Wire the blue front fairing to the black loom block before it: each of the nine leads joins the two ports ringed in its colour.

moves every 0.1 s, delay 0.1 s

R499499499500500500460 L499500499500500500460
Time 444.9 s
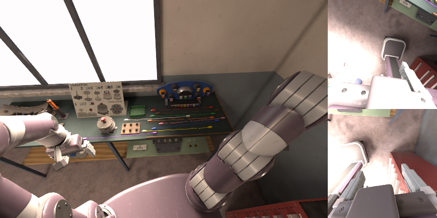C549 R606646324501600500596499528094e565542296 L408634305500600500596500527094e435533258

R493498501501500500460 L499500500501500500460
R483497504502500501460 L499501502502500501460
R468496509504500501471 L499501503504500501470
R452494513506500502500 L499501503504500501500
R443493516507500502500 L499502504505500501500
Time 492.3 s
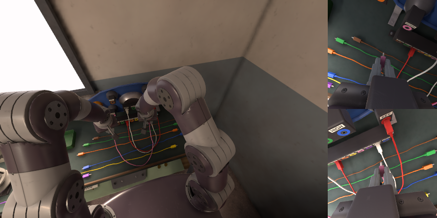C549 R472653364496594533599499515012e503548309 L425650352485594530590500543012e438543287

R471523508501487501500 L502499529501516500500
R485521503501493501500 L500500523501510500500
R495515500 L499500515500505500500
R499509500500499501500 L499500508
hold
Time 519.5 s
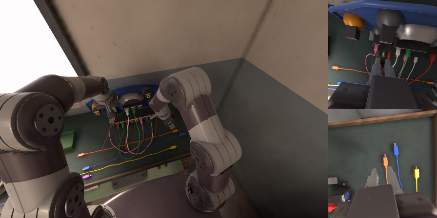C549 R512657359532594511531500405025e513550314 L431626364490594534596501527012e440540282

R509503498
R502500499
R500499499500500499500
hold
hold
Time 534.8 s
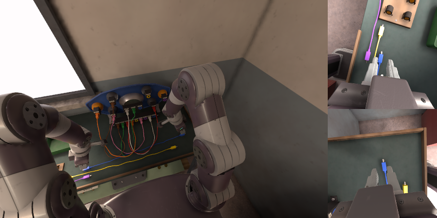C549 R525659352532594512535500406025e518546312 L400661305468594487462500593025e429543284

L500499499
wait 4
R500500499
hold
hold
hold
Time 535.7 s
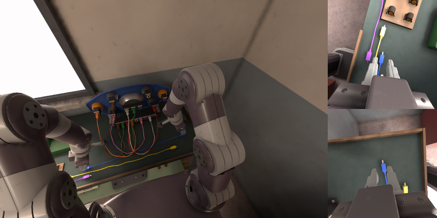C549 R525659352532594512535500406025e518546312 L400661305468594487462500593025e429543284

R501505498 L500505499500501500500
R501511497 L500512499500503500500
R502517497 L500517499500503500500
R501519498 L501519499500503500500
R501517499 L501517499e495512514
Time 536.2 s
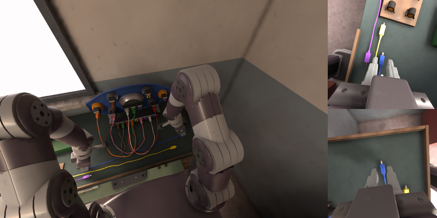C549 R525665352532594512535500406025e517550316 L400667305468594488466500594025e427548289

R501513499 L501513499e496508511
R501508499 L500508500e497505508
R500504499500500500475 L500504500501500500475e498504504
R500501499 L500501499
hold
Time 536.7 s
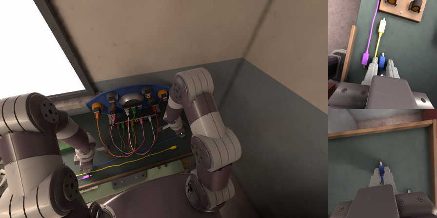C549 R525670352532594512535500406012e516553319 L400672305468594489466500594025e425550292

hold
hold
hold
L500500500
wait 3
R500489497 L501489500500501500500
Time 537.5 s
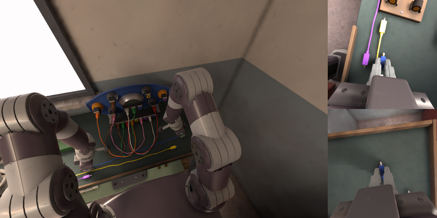C549 R525670352532594512535500406012e516553319 L400672305468594488466500594012e425550292

R500477492500498501500 L503478497500503500500
R504468476500491500500 L508469486500510500500
R508467459500483500500 L513466478500518500500e520473454
R507472459500478500500e511483465 L520470488500523500500e524480455
R501480472500475501500 L527476505499525500500e523489467
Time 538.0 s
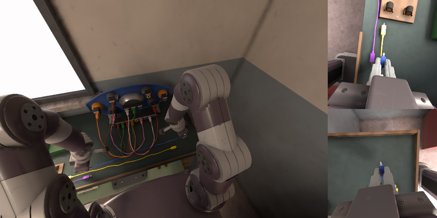C549 R526659342530594517546501411012e520543304 L403660301467594494480499598012e431541279

R490492500499474502500 L532483527499526500500e519494485
R480500524497472503500e503505500 L535487540499526499500e510498496
R475505536494472504500e497508519 L537489547499526499500e514499507
R473504537493472506500e498504516 L539490549500526499500e513500512
R474503534495474508500e497504530 L538490547500525499500e507499508
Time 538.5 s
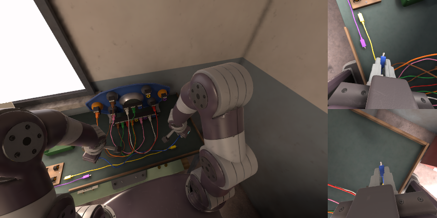C549 R519655346515596523584500446012e522540302 L421650316467594510530501595012e442537273

R476503531497475510500e499505528 L537491544500524499500e511504513
R478503530499476511500e501503515 L535490542500523499500e511502515
R478502529501476511500e504509521 L534491541501522499500e506502510
R478502528502477512500 L534491540501522499500e510506514
R476502529506476513500 L537490543500524499500e511506518
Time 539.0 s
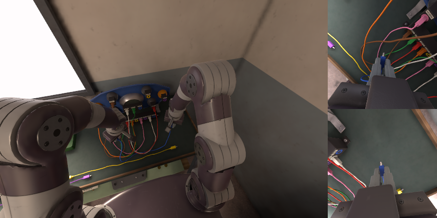C549 R507657362489597520598514487012e522545315 L439646338474594522565500576012e447540279

R474502529509476514500 L540490547500525499500e512508522
R477503525510479512500 L540491547500525499500
R479505519508484509500 L538494545501525499500
R479507507506492505500 L534501542501523499500
R478508497 L527506537501518499500
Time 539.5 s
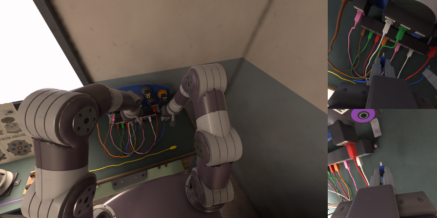C549 R495659375464590524592531525012e523552321 L459642361486594530591501541012e453546291

R477508492502500500500 L515509528501511500500
R479507492 L505508520501506500500
R485507494 L500505513
R491506496 L499502508
hold
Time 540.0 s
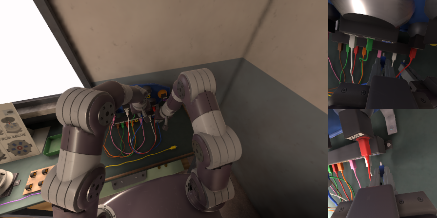C549 R485664373463589526592530526012e518555321 L465646373490594532596500528012e456552298

R499500498
hold
hold
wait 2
L499500499
L498500499
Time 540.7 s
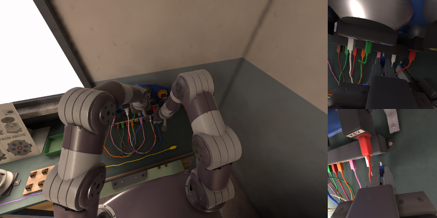C549 R485664372463589526592531526012e518556321 L465646373490594532596500528012e455552298

hold
hold
hold
R497498504 L499497504
R494498509500499500500 L499496508501501499500
R493498512 L498497511
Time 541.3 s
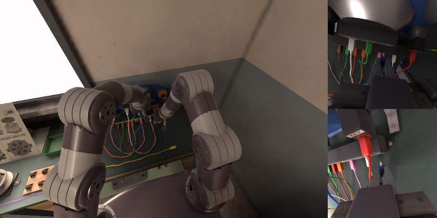C549 R484664374463589526592531526012e517556323 L464646375490594533596500528012e455552299

R495499511 L497499510
R496498510500500501500 L496499510
R497498510 L496498510
R496499512 L496498511
R495499515 L496498514
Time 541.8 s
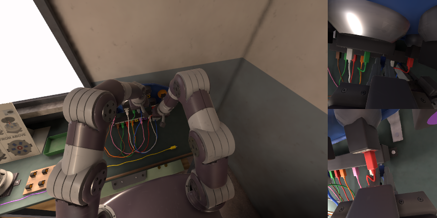C549 R482664378462589524591531527012e516557326 L463646379491594532596500527012e454555303

R494499518 L495498517
R493499520 L494498519
R494499518 L495498517
R495499516
R496499512 L497499511
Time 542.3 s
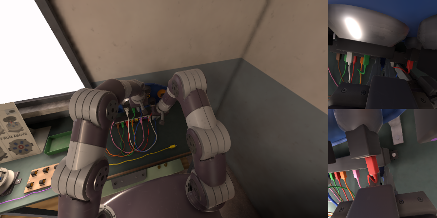C548 R481664383463590523591531527012e514559331 L461646384492595530596500527012e453558309

R498499507 L498499506
R499499502 L500499501
R500500498 L501500497
R500499497 L501499496
R500499498
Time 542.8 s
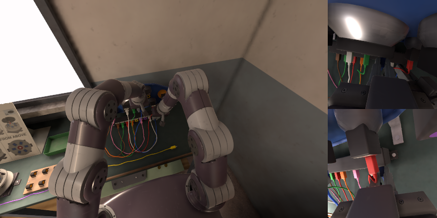C549 R482664379462589525591531527012e516558326 L463646380491594533596499527012e454555302

L500499497
hold
L500498498500500500500 B500500500
hold
hold
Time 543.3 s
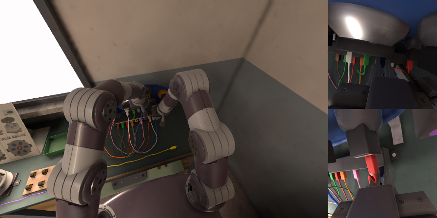C549 R482664379462589525591531527012e516558325 L463646380491594534596499527012e454555302

hold
R500499498499500500510 L500499498500500500510
R500499498499500500505 L500499498500500500507
hold
L500499499
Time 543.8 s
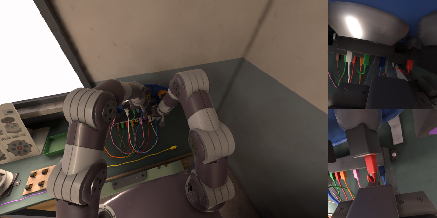C549 R482664379462589525591531526017e516558325 L463646380491594533596499527019e454555302

hold
R503493497 L501493496
R507485494 L501486493
R515481492 L499481488499497500500
R523481492 L494480483499494500500
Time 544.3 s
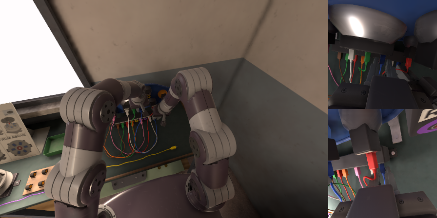C549 R485660377462589525591531526017e519554322 L463641378491594533596500528019e454552299

R529474494500503500500 L486482477499488499500
R533464496500508499508 L477483471499483499506
R531465492499515497500 L470484466498478499500
R526474486498522496500 L466485462498476499500
R522481483497526496500 L465486461498474498500
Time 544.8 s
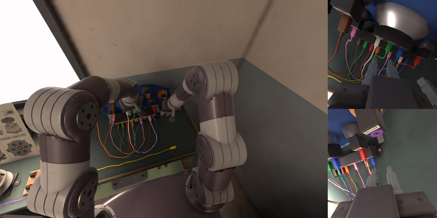C549 R499646374468590530595529512025e525544313 L453633365484595528585498553025e450545290

R522483483497527496500 L465486460498474498500
R522484482497527497500 L466487461498474498500
R523484481496528497500 L466488461499474498500
R523483480496528497500 L467490460499474498500
R523483481496528497500 L467492460500474498500
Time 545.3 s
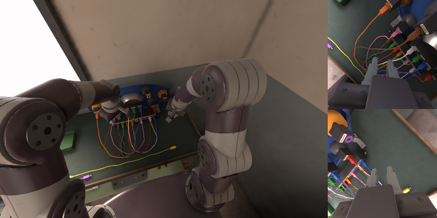C549 R512637364491593535589524460025e528535296 L433626344478596517549496587025e443536274

R523483481496528497500 L467495459501474498500
R523483480495528498500 L468498460501474498500
R522483480495528498500 L469499460502474498500
R522483480495528499500 L469499460502474498500
R522483480495527499500 L469498461502475498500
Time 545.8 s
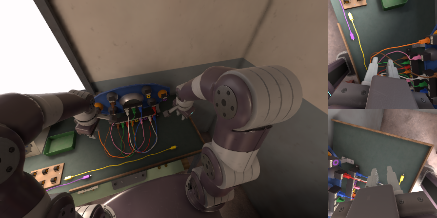C549 R523628354509596528559517421025e530532285 L416625324477597509505491600025e440533260

R521483479495527499500 L470498463503476498500
R518486482496523500500 L475499469502480499500
R513490487497517500500 L482499476501485500500
R508494493498510500500 L489499486500491501500
L495499494500496501500
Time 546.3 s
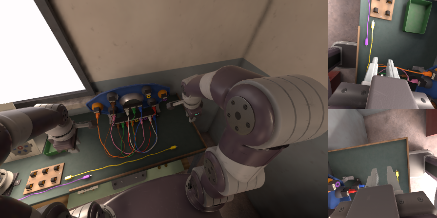C548 R531622347516597518528513405025e532532279 L405624311477597506474488596025e440532252

L499500499
hold
L500500500500500500500
hold
B500501500
B499506500
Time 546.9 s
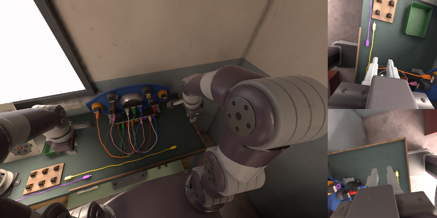C549 R531622347516597517528512405025e532532279 L404625311477597506473488595025e440532252

B497513500
B495521500
B493529500
B491537500
B490544500
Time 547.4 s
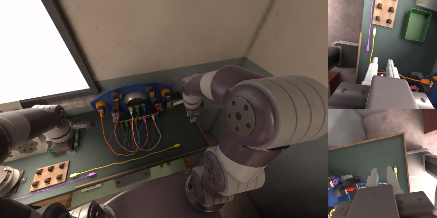C549 R531622347516597517528512405025e529532277 L404624310477597506473488596025e437532250

B489550500
B487555500
B485561500
B485564500
B484569500
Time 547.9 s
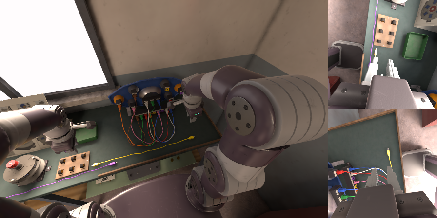C549 R531622347516597517528512405025e531532279 L404624310477597506473488595025e440532252

B484570500
B483572500
B483572500
B483572500
B483571500
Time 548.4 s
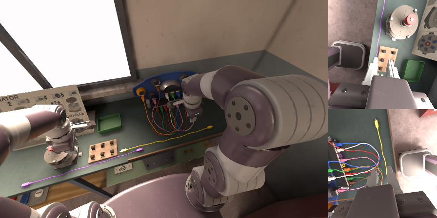C549 R531622347516597517528512405025e528532277 L404625311477597506473488595025e436532250

B484568500
B485566500
B486562500
B487557500
B488552500
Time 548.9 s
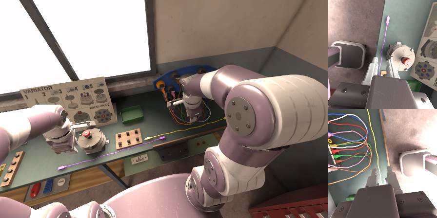C548 R531622347517597517528512405025e530532278 L404625311477597506473488595025e438532251

B489546500
B490540500
B492532500
B494525500
B496517500
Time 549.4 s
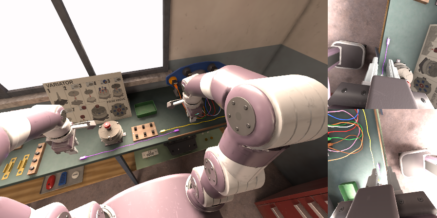C548 R532622347517597517528512405025e531532279 L405625311477597506473488595025e440532252

B498508500
hold
hold
R499508504499499499500 L499507502501500501500
R495517507499499498500 L495518504501499503500
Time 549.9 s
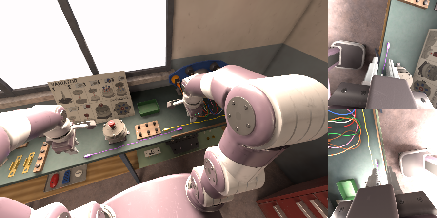C549 R531623347516597517528512405025e531532280 L404625311477597506473488595025e439532252

R491530512499498496500 L491529507502498504500
R488540516498497494500 L489537509503498506500
R487545519498496494500 L488542510503498507500
R488546519498496494500 L489544511504498507500
R488545519498496494500 L489543511504497507500
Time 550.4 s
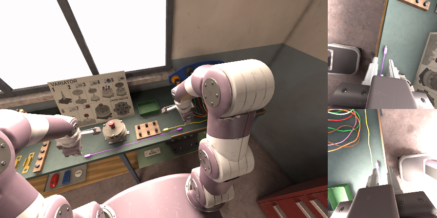C549 R526641355524596514533506406025e524538303 L399643315468594508471482594025e434537268

R488543518498496494500 L491539510504497506500
R491535514499497495500 L493531508504498505500
R494523509500498497500 L495522505503499504500
R497511503 L498511502
R499503500501499500500
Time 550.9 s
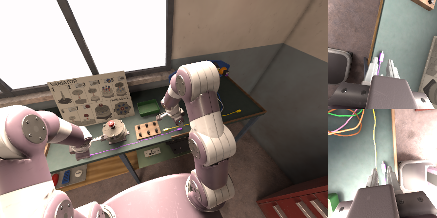C549 R522659362532594512538499407025e516549318 L396660319460591511469475592025e431547279

L500499499
R501499500
R501500500
R501505499500502500500 L499504501498501499500
R501510497500505500500 L498511502496502499500
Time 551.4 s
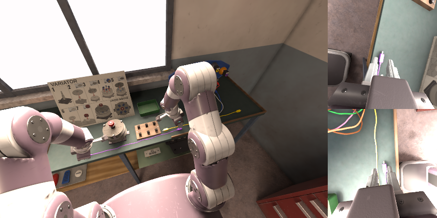C549 R522659363532594513538500408025e516549319 L396660319460591512470475592025e430547280

R501516497500506500500 L496517503495503498500
R501519497500505500500 L496518504495503498500
R501516498 L498516503
R501512498 L500513502
R501507498 L500508500
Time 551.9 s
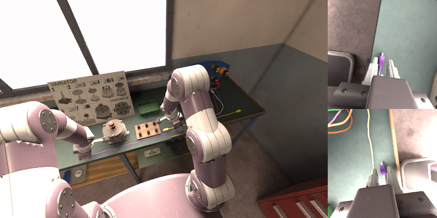C549 R522668362533594510531500405025e514554324 L394669321463593506473483595025e427553288

R501505498500500500475 L500504500500500500475
hold
hold
R500500500
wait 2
R500489500 L501491498
